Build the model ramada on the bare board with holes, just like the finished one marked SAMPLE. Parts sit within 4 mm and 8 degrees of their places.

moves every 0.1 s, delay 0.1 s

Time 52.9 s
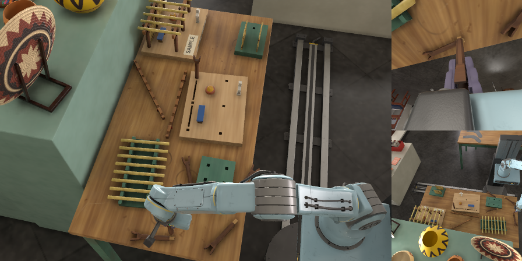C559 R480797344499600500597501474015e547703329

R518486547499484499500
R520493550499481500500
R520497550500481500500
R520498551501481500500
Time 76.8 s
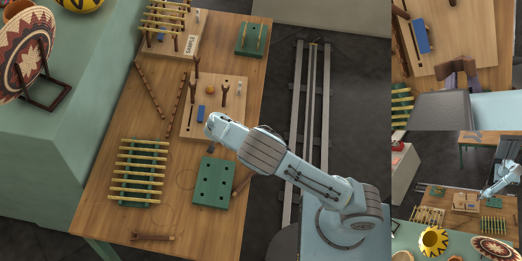C559 R524805442507582557599501487015e543706360

hold
hold
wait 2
R499499500
R498498499
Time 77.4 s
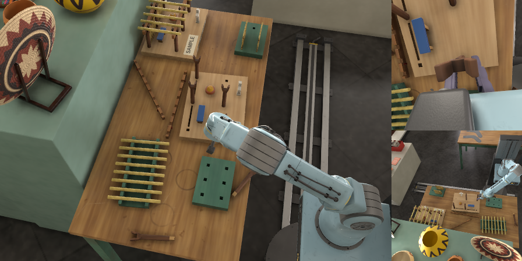C559 R524806442507582557599501487026e543707360

R497490493
R498482486499500500500
R501480480495501503500
R505485477490503507500e532467511
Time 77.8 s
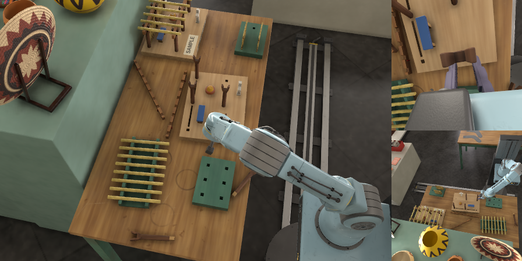C559 R523801439506583556599501487026e545703357

R511495474483504512500e541465527
R515502471477506515500e545468537
R515505473477506514500e543476539
R513506476479505513500e538484537
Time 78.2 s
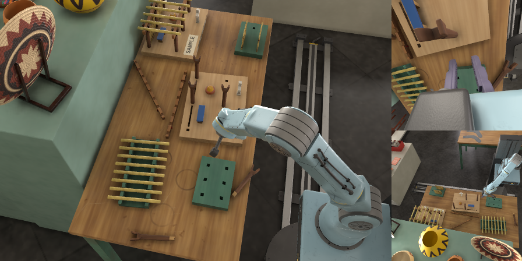C559 R527798428495593535597513479026e561689366

R513507477479505512500e535490537
R514507478478506511500e533494537
R514507478478505510500e529498536
R515509476476506511500e526502536
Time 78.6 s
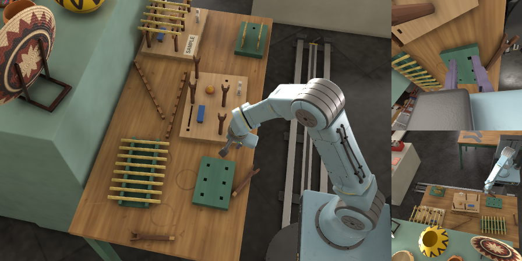C559 R533801418480598506592521466026e576684381

R517511474473507512500e523508537
R517513473470507512500e521515542
R517515472468506511500e520523550
R516517476469506510500
